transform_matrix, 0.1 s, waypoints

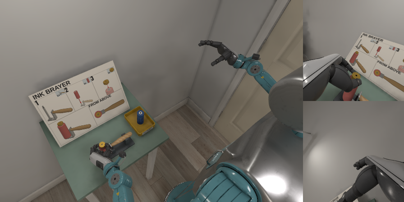R 466 -190 419, 30 95 4, 93 -30 19, 96, tips 15 -12 123, 21 106 124, 4 106 125. L 488 356 119, 68 -53 -50, -61 -79 0, 10, tips 19 -32 124, 15 -70 124, 6 -44 63. Base. Camera 77 450 976, 45 -40 -80, -60 -80 6
right matrix: -0.195 0.935 0.297 0.466 0.021 -0.299 0.954 -0.190 0.980 0.193 0.039 0.419; gripper: 0.096; thumb: 0.015 -0.012 0.123; index: 0.021 0.106 0.124; middle: 0.004 0.106 0.125
left matrix: 0.397 -0.613 0.683 0.488 -0.309 -0.790 -0.529 0.356 0.864 -0.001 -0.503 0.119; gripper: 0.010; thumb: 0.019 -0.032 0.124; index: 0.015 -0.070 0.124; middle: 0.006 -0.044 0.063
base: 0.000 0.000 0.000

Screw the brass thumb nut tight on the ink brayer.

right matrix: -0.196 0.935 0.297 0.465 0.021 -0.299 0.954 -0.191 0.980 0.193 0.039 0.419
left matrix: 0.395 -0.616 0.682 0.487 -0.311 -0.788 -0.531 0.356 0.864 -0.003 -0.503 0.119; gripper: 0.011; thumb: 0.019 -0.032 0.122; index: 0.014 -0.075 0.124
base: 0.000 0.001 0.000
